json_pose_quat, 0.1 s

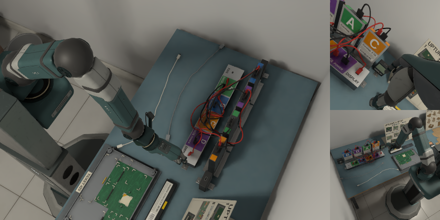R 117 -506 121, 4 -7 -100, 4 -100 7, 49, tips 15 3 124, 15 90 126, 6 43 74. Base. Camera -249 -787 1431, 36 28 -89, 49 -87 -7
{"arm": {"position": [0.117, -0.506, 0.121], "rotation": [0.033, 0.999, 0.020, 0.017], "gripper": 0.049, "thumb": [0.015, 0.003, 0.124], "index": [0.015, 0.090, 0.126], "middle": [0.006, 0.043, 0.074]}, "base": [0.000, 0.000, 0.000]}

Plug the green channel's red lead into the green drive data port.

{"arm": {"position": [0.130, -0.522, 0.117], "rotation": [0.033, 0.999, 0.026, 0.021], "gripper": 0.034, "thumb": [0.015, 0.017, 0.124], "index": [0.015, 0.081, 0.125]}}
